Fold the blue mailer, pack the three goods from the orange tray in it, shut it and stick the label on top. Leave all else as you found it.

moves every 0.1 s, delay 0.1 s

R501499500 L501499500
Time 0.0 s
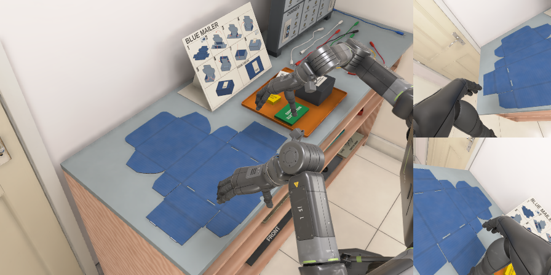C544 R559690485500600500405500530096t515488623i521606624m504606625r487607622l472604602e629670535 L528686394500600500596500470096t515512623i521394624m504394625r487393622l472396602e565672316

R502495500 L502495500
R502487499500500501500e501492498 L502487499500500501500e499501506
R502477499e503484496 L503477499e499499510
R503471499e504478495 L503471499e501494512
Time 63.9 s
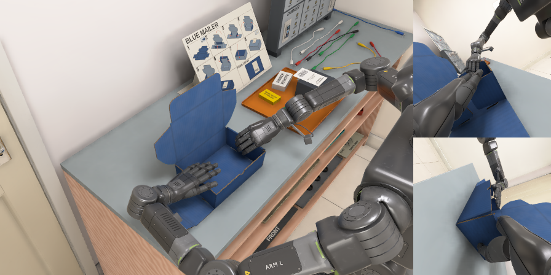C544 R538728478449584520433477429005t514548622i520566623m504569623r487571621l472575609e645678520 L498730428540587527441547434030t556396574i527357597m504346602r482355597l460377585e514700347

R500519501
R499516500
R499510499 Lt497500501
R499504499
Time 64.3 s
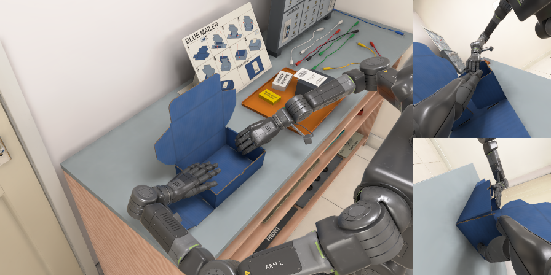C544 R538728477450584520433477429005t514548622i521566623m504569623r487571621l472575609e645678520 L498731428540587527441547434029t554396575i527357597m504346602r482355597l460377585e514700347

R499502500 Lt497500501
R499500500500498504500 Lt498500501
R500501499 Lt496499501
R500502499
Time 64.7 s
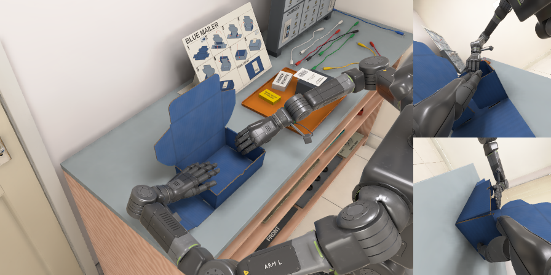C544 R537728478450584521434478429005t515548622i521566623m504569623r487571622l473575609e645678520 L498731428541587527441547434029t554396574i527357597m504346602r482355597l460377585e513700347

R500506499 Lt497499501
R500511499 Lt499500501
R501514500
R501516500 Lt499500501
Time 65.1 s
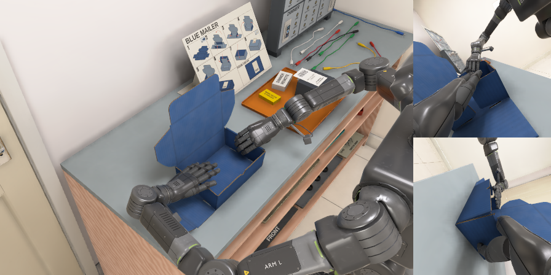C544 R537728477448583520434477429005t515548622i521566623m504569623r487572622l473576609e645678520 L498730428540587527441547434029t554395575i527357597m504346602r482355597l460377585e513700347

R501519500 Lt499500501
R501521500 Lt500500501
R501523501 Lt498500501
R501525501
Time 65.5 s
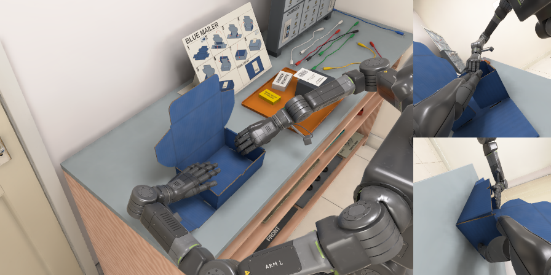C544 R537728477448583520434476429005t514548621i521566623m504569623r487572622l472576609e645679519 L498730428540587527441547434029t554396575i527357597m504346602r482355597l460377585e514700347

R501526501 Lt500500501
Rt506526485r501497499l501497500
hold
hold
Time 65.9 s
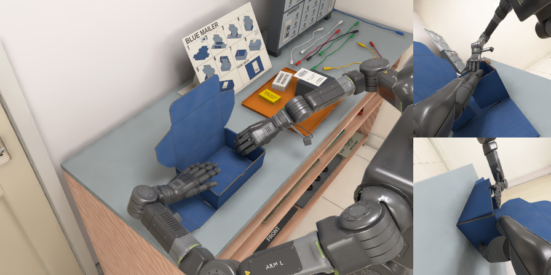C544 R537729477448583520434476429005t512548621i521566623m504569623r488572621l472577609e645679519 L498730428540587527441547434030t557396574i527357597m504346602r482355597l460377585e514700347

Lt499500501
Rt507524487i500494499m500499500r500496499
R500523500t505517492i500498500m500501501r500497500l501497500 L499502501
R499523500t505511496i500502501m500503501r500498500l501498500 L499501501
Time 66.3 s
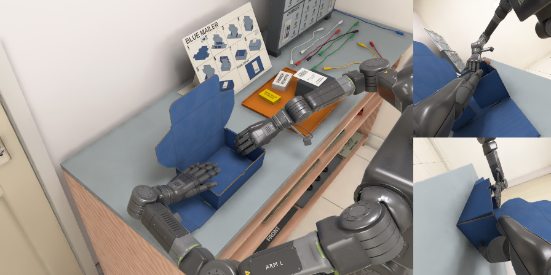C544 R537729477449584520434476429005t512548621i521566623m504570624r487572621l472577609e645679519 L498730428540588527441547434030t557396574i527357597m504346602r482355597l460377585e514700347

Rt504508497i500503501m500504501 Lt500501500
Rt504506499i500504501r500499500
R500523501t504505499i500503501m500503501 L498501501t498500500
Rt504504499i500503500
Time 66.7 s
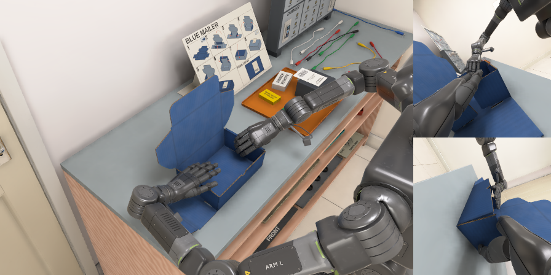C544 R537729476447583518435474429013t511544623i521571625m504574625r487571622l472576609e645679519 L498730428540588527441547434030t556397574i527357597m504346602r482355597l460377585e514700346

Rt504504499 Lt498499500
Rt504504499i500502500r500501500
Rt504504499m500501500 Lt498499500
Rt504504499 Lt499500500
Rt504504499
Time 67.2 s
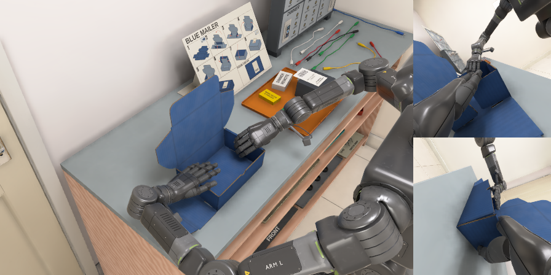C544 R537729476447583516435473429017t512542623i521574625m504576625r487572622l472576609e645679519 L498730428540587527441547434030t553396574i527357597m504346602r482355597l460377585e514701346

Rt504504499
Ri500501500 Lt502500500
Rt504504499 L498501501t501500501
L497501501t501500500
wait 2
